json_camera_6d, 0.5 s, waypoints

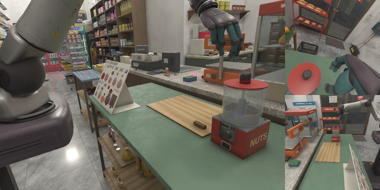R 256 -130 506, 25 91 32, 14 30 -94, 42, tips 15 18 125, 24 75 125, 6 75 126, -10 40 67, -21 39 59. Base. Camera 391, -7 -95 -31
{"arm": {"position": [0.256, -0.130, 0.506], "rotation": [0.958, -0.281, 0.052, 0.138, 0.298, -0.944], "gripper": 0.042, "thumb": [0.015, 0.018, 0.125], "index": [0.024, 0.075, 0.125], "middle": [0.006, 0.075, 0.126], "ring": [-0.010, 0.040, 0.067], "little": [-0.021, 0.039, 0.059]}, "base": [0.000, 0.000, 0.000]}

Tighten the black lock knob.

{"arm": {"position": [0.220, -0.145, 0.495], "rotation": [0.937, -0.350, 0.024, 0.137, 0.302, -0.944], "gripper": 0.042, "thumb": [0.015, 0.018, 0.125], "index": [0.024, 0.076, 0.125], "middle": [0.006, 0.075, 0.126], "ring": [-0.010, 0.040, 0.066], "little": [-0.021, 0.039, 0.059]}, "base": [0.000, 0.000, 0.000]}
